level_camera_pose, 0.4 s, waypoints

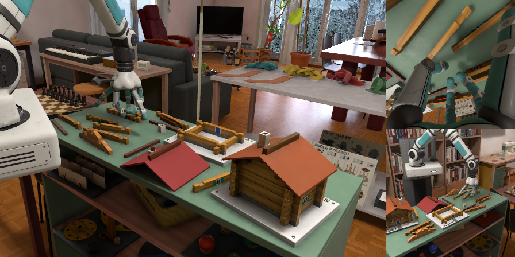R -224 409 1107, 0 100 -2, 53 2 85, 25, tips 0 -21 147, 113 -37 129, 12 17 147, -12 17 147, -112 -36 129. Base. Camera 470, 1 39 92, 100 -3 0
R444602527500600498553502585025t500500500i500500500m500500500r500500500l500500500 B500500500

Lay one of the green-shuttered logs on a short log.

R419606534500600500550500587026t500501500i500500501
